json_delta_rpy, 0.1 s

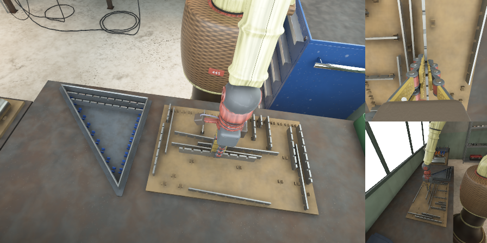R 512 70 73, 0 -1 -100, 99 14 0, 4. Camera 856 15 714, -55 -11 -83, -26 97 4

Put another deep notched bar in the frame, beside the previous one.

{"arm": {"position": {"x": -2.0, "y": -8.1, "z": 5.9}, "grip": 0.00}}
